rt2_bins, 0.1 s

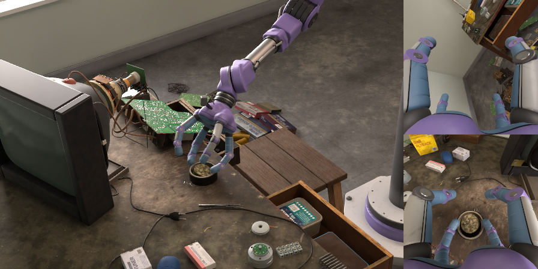R 806 -535 83, 81 -14 -58, -52 -63 -58, 98, tips 0 -59 179, 58 0 179, 0 58 179, -58 0 179. L 708 276 183, 80 -51 -32, -59 -77 -26, 195, tips 0 110 179, 110 0 179, 0 -110 179, -110 0 179. Camera 2106 158 1198, -73 -38 -57, -41 91 -8

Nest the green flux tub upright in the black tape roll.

0 128 128 128 128 128 128 119 128 128 128 128 128 128 128 128 128 129 128 128 128 128 128 128 128 128 0 128 128 128 128 128 128 128 128 128 128 128 128
